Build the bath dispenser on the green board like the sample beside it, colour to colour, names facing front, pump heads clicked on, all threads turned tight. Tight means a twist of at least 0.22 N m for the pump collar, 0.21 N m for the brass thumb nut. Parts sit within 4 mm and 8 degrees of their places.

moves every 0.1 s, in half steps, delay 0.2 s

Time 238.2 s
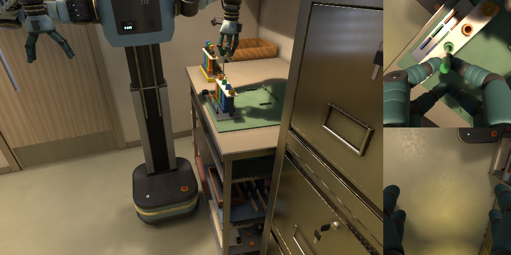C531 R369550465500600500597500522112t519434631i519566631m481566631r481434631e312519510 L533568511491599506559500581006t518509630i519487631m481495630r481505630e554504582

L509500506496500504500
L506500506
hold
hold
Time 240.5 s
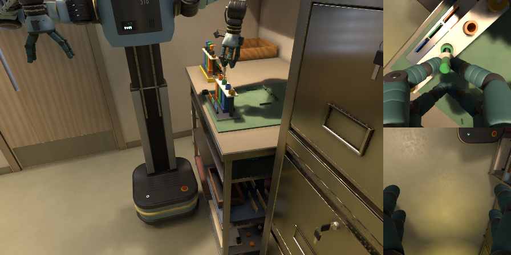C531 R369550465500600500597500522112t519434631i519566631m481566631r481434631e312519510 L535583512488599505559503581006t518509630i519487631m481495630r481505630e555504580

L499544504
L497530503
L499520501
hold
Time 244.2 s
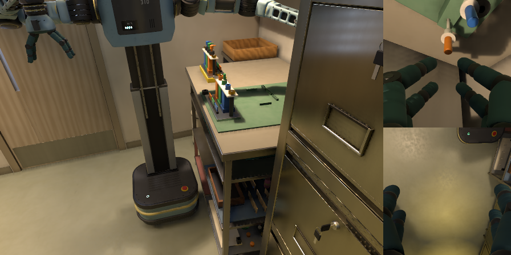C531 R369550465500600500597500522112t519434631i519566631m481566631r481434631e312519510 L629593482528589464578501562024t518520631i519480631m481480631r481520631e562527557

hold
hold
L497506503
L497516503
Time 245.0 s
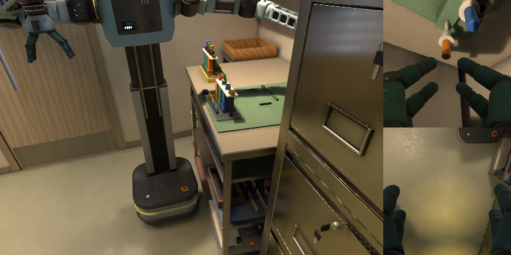C531 R369550465500600500597500522112t519434631i519566631m481566631r481434631e312519510 L629596482529588463578500562024t518520631i519480631m481480631r481520631e562528556

L497520503
hold
hold
L499498501
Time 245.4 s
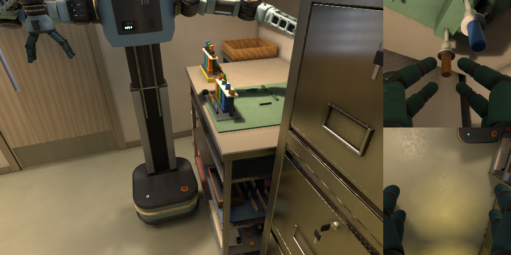C531 R369550465500600500597500522112t519434631i519566631m481566631r481434631e312519510 L629602482529588463578500562024t518520631i519480631m481480631r481520631e562530555

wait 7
Lt500496500i500504500m500504500r500496500
hold
Lt500496500i500504500
Lt500496500i500504500m500504500r500496500
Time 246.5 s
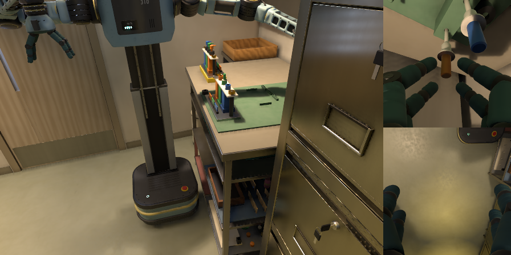C531 R369550465500600500597500522112t519434631i519566631m481566631r481434631e312519510 L629602482529588463578500562023t518519631i519480631m481481631r481519631e562530555

Lt500496500i500504500m500504500r500496500
Lt500496500i500504500
Lt500496500i500504500m500504500r500496500
Lt500498500i500502500m500504500r500496500
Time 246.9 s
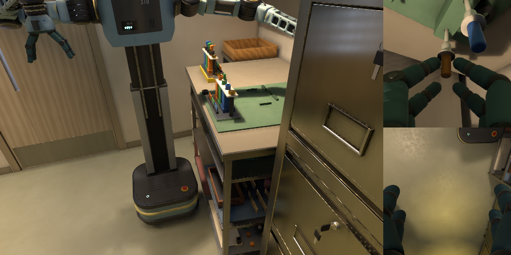C531 R369550465500600500597500522112t519434631i519566631m481566631r481434631e312519510 L629602482529588463578500562012t518514631i519485631m481485631r481515631e562530555

Lt500501500i500499500m500504500
Lm500504501r500496501
Lm500504501r500496501
Lm500504500r500496500
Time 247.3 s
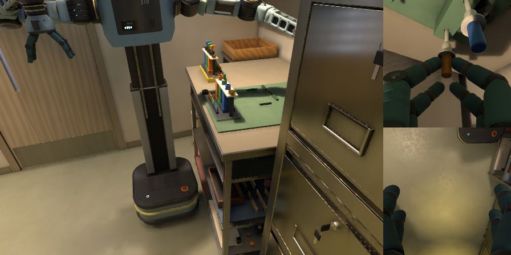C531 R369550465500600500597500522112t519434631i519566631m481566631r481434631e312519510 L629602482529588463578500562011t518513631i519486631m481490631r481510631e562530555

Lt500499499i500502499m500502499r500499499
Lt500493497i500511496m500509495r500491495
Lt500496500i500505500m500503500r500497500
Lt500499500i500502499m500503499r500497499
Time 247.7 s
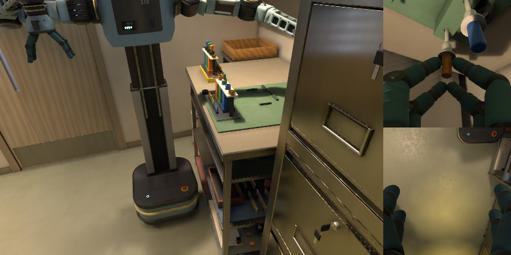C531 R369550465500600500597500522112t519434631i519566631m481566631r481434631e312519510 L629602482529588463578500562011t518513631i519486631m481493631r481507631e562530555

Lt500495498i500510496m500511495r500490495
Lt500489494i500519490m500519489r500481489
L497494503t500487493i500521489m500521487r500479487
L497488503t500487494m500521488r500479488
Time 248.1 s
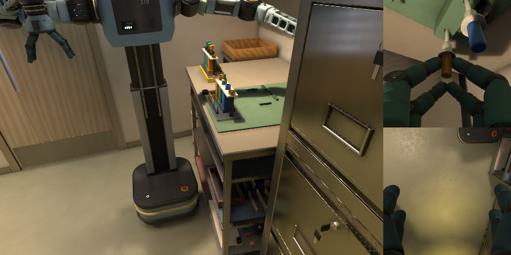C531 R369550465500600500597500522112t519434631i519566631m481566631r481434631e312519510 L629602482529588463578500562008t518512631i519487631m481494631r481506631e562530555

L497470503i500520490
L499446501t500488495
L497420500
L496400501
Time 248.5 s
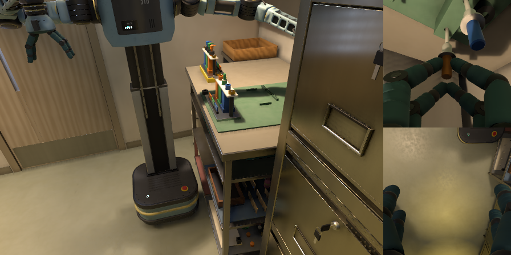C531 R369550465500600500597500522112t519434631i519566631m481566631r481434631e312519510 L629601482529588463578500562006t518511629i519489630m481495630r481505630e562530555

L483394509506508500500
L462402519511522500500
L430418532520542500500
L395440548528564500500
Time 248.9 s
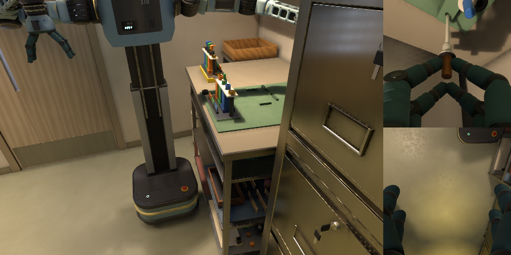C531 R369550465500600500597500522112t519434631i519566631m481566631r481434631e312519510 L629587483529588463579500562006t518511630i519489630m481495630r481505630e562524559

L368458562533582501500e483442572
L351468570534596502500e476448577
L343474573531602508500
L341476575528604511500
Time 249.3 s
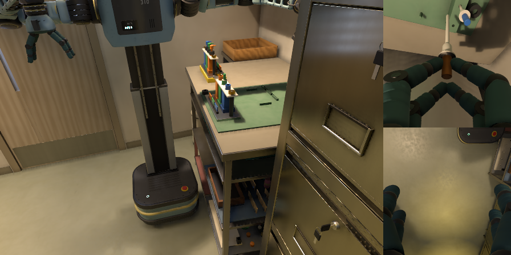C531 R369550465500600500597500522112t519434631i519566631m481566631r481434631e312519510 L612575490518593469595491529006t518511630i519489630m481495630r481505630e559513573

L341476575523604514500
L341476575519606515500
L341476575513606518500
L340476573509608522500
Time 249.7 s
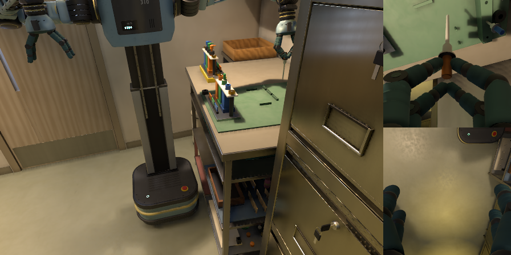C531 R369550465500600500597500522112t519434631i519566631m481566631r481434631e312519510 L589571501502598478597493478006t518511630i519489630m481495630r481505630e555507581

L341476575503606525500e464492552
L341476575498606528500e463500553
L341476575492604531500e461504552
L343478573486602534500e463510547
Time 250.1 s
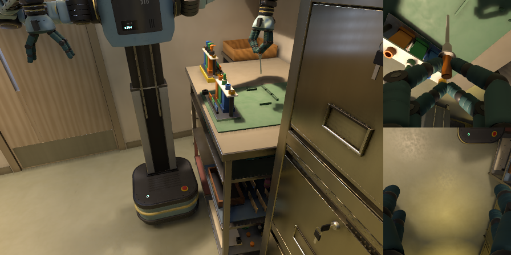C531 R369550465500600500597500522112t519434631i519566631m481566631r481434631e312519510 L563567513482598489568504427006t518511630i519489630m481495630r481505630e549503591

L355484566485592533500e467514543
L375496557484578531500
L409508543488558524500
L444516526492536517500
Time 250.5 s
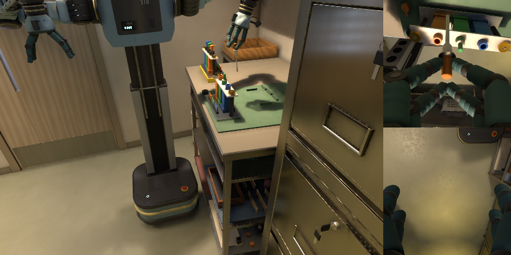C531 R369550465500600500597500522112t519434631i519566631m481566631r481434631e312519510 L537564525463593499517506402006t518511630i519489630m481495630r481505630e542504599

L472516515496520510500
hold
hold
hold
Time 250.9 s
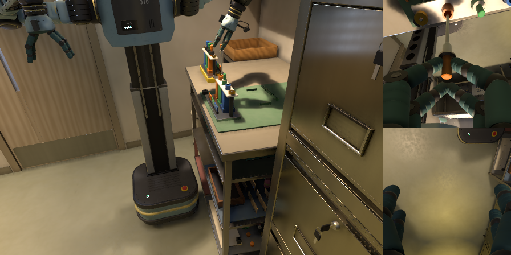C531 R369550465500600500597500522112t519434631i519566631m481566631r481434631e312519510 L525565530454589505490500400006t518511630i519489630m481495630r481505630e539505602

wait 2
L500500500
L500502500
hold
L500502500
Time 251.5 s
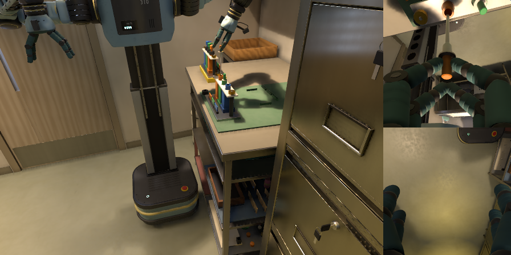C531 R369550465500600500597500522112t519434631i519566631m481566631r481434631e312519510 L524566530454588505489500401006t518511630i519489630m481495630r481505630e539505602

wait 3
L501502501
L501506501
L501516501501500499500
L500528500
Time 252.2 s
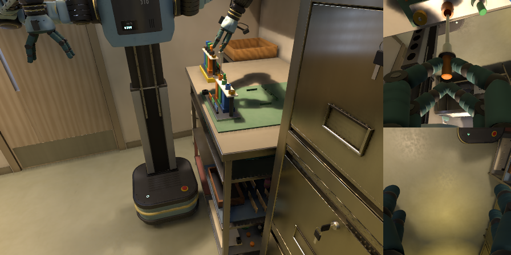C531 R369550465500600500597500522112t519434631i519566631m481566631r481434631e312519510 L525566530454588505489500401006t518511630i519489630m481495630r481505630e540505602

L500548500
L500564500
L501578501
L500586503
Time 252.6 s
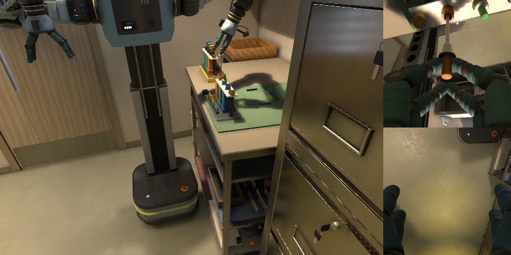C531 R369550465500600500597500522112t519434631i519566631m481566631r481434631e312519510 L525572530454589506489501401006t518511630i519489630m481495630r481505630e542505600

L500584503e524512476
L500574503
L499558501
L500546500
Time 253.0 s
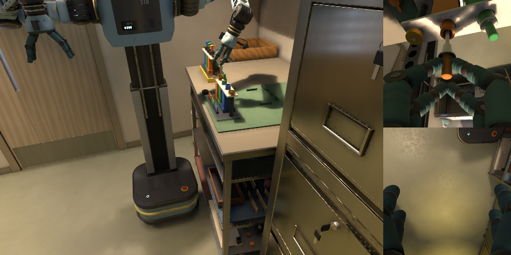C531 R369550465500600500597500522112t519434631i519566631m481566631r481434631e312519510 L525584530454588506489501401006t518511630i519489630m481495630r481505630e545505597

L499532501
L499522501
hold
hold
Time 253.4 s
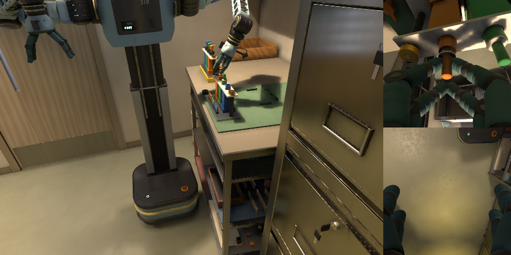C531 R369550465500600500597500522112t519434631i519566631m481566631r481434631e312519510 L525593530454588506489501401006t518511630i519489630m481495630r481505630e548507593

hold
hold
Lt500494498i500511496m500511495r500489495
Lt499500500i500501500m500501500r500501500
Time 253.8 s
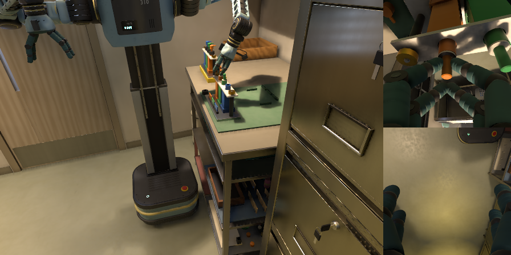C531 R369550465500600500597500522112t519434631i519566631m481566631r481434631e312519510 L525594530454589506489501401006t518511630i519489630m481495630r481505630e548507593

Lt500502500i500498500m500498500r500502500
Lt500504500i500496500m500496500r500504500
L500488503t501508500i500492500m500488500r500511500
L501474501t500509500i500491500m500488500r500511500
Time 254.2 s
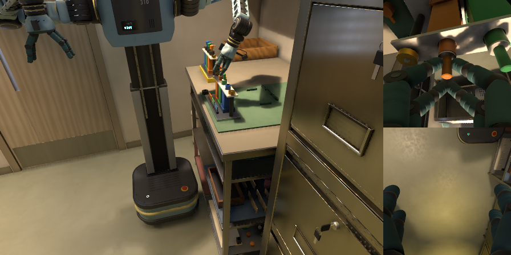C531 R369550465500600500597500522112t519434631i519566631m481566631r481434631e312519510 L525594530454589506489501401009t518512630i519487631m481494631r481507631e548507593

L514454497499502499500t500505501i500495500m500490500
L531446491497504494500t500501501r500505500
L566454481493510490500m500497500
L601472470490514485500e511516491
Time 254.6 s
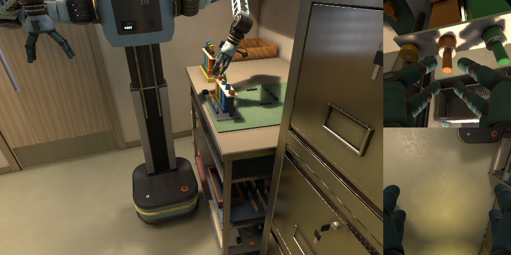C531 R369550465500600500597500522112t519434631i519566631m481566631r481434631e312519510 L525591530454589506489500401025t518521630i519479631m481483631r481517631e547507594

L632492458487518479500
L652506452487522476500r500501500
L662514451487524473500
L665516451485524472500
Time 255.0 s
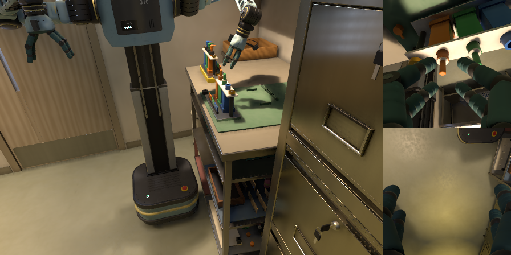C531 R369550465500600500597500522112t519434631i519566631m481566631r481434631e312519510 L543585525463593504480496402024t519520631i519479631m481480631r481519631e549509592

L665518451487524471500
L663516449487524468500
L665518451490526468500
L665518451490526468500
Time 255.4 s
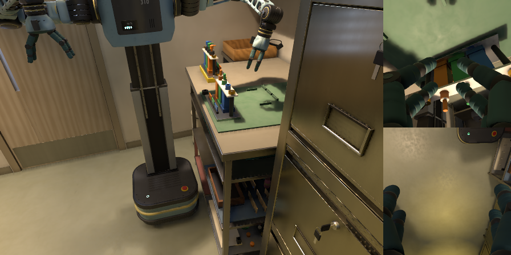C531 R369550465500600500597500522112t519434631i519566631m481566631r481434631e312519510 L567588517475597501468493406024t519520631i519479631m481480631r481520631e554512585

L665518451491526469500
L662518451491526469500
L651520454494524469500
L634522460494520472500
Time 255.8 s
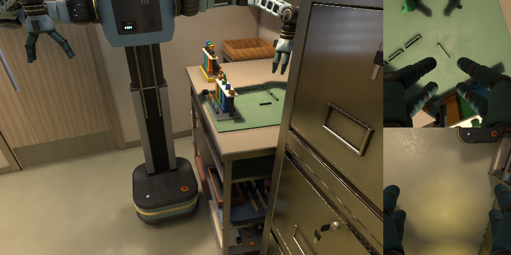C531 R369550465500600500597500522112t519434631i519566631m481566631r481434631e312519510 L594591509490600498454493412024t519520631i519479631m481480631r481520631e560517573

L599520473497516477500
L563516483497510483500
L532510492
hold
